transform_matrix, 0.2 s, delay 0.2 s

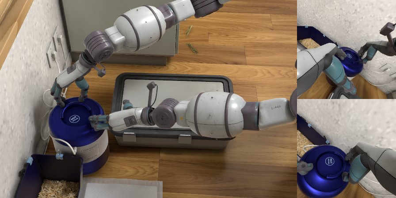R 889 -654 271, 2 1 -100, 86 -51 2, 49, tips 19 29 151, 32 100 154, 7 96 154. L 825 -509 277, -12 -84 -52, -99 10 7, 117, tips 22 13 152, 31 -127 154, 15 -122 154. Camera 1369 351 1396, -45 -53 -72, -76 65 -1
right matrix: 0.513 0.858 0.024 0.889 0.858 -0.513 0.006 -0.654 0.018 0.017 -1.000 0.271; gripper: 0.049; thumb: 0.019 0.029 0.151; index: 0.032 0.100 0.154; middle: 0.007 0.096 0.154
left matrix: 0.010 -0.992 -0.123 0.825 -0.527 0.100 -0.844 -0.509 0.850 0.073 -0.522 0.277; gripper: 0.117; thumb: 0.022 0.013 0.152; index: 0.031 -0.127 0.154; middle: 0.015 -0.122 0.154

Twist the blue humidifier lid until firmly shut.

right matrix: 0.612 0.791 0.000 0.871 0.791 -0.612 0.005 -0.648 0.004 -0.003 -1.000 0.252; gripper: 0.057; thumb: 0.021 0.019 0.153; index: 0.030 0.096 0.154; middle: 0.006 0.096 0.155
left matrix: 0.056 -0.994 -0.090 0.837 -0.535 0.046 -0.843 -0.497 0.843 0.095 -0.530 0.263; gripper: 0.116; thumb: 0.021 0.013 0.152; index: 0.030 -0.129 0.154; middle: -0.012 -0.119 0.154
